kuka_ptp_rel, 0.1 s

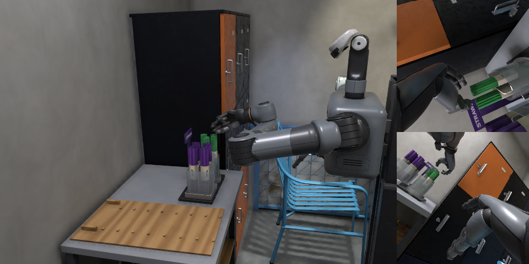R joints -20 102 -67 137 -89 -85 145, 292 -271 62, 78 1 -62, 62 0 78, 96, tips 17 -13 122, 29 106 123, 6 107 125, -18 107 121. L joints 74 34 -77 119 5 -94 18, 562 -42 240, 76 53 -38, -57 82 -1, 36, tips 17 -21 124, 26 -73 125, 6 -73 125, -13 -40 66. Torso joints 607. Base. Camera 136 1256 663, 35 -89 -30, -93 -36 -4

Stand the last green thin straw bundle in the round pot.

R: PTP_REL {A1 -0.03, A2 -0.05, A3 -0.02, A4 0.05, A5 -0.05, A6 -0.03, A7 -0.13}
L: PTP_REL {A1 -0.65, A2 1.77, A3 1.28, A4 2.65, A5 -0.02, A6 0.53, A7 0.13}
L: GRIP(38.4)
L: SET_thumb({thumb_x -0.1, thumb_y 2.1, thumb_z -0.1})
L: SET_index({index_x 0.3, index_y -2.5, index_z 0.2})
L: SET_middle({middle_x 0.0, middle_y -3.5, middle_z 0.1})
